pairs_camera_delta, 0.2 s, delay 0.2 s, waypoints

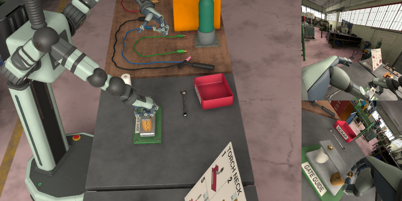R -17 59 1715, 8 75 65, 99 -15 5, 13, tips 14 21 90, 14 58 91, 5 36 62, -8 34 55. L 5 -268 1746, -24 90 -36, -95 -14 27, 81, tips 13 11 103, 20 -89 104, 5 -89 105, -9 -33 56. Base. Camera 1247, -8 -76 -65

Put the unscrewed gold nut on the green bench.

R: position x=+2 y=-2 z=+0 rotation rx=-0.4 ry=-3.5 rz=-2.9 grip=-6 thumb thumb_x=+1 thumb_y=+5 thumb_z=+0 index index_x=+1 index_y=-5 index_z=+0 middle middle_x=+0 middle_y=+0 middle_z=+1 ring ring_x=+0 ring_y=+0 ring_z=+1 | L: position x=+1 y=+1 z=+0 rotation rx=+0.0 ry=+0.0 rz=+0.0 thumb thumb_x=+0 thumb_y=+0 thumb_z=+0 index index_x=+0 index_y=+0 index_z=+0 middle middle_x=+0 middle_y=+0 middle_z=+0 ring ring_x=+0 ring_y=+0 ring_z=+1 | base forward=+0 left=+0 turn_left=+0.0
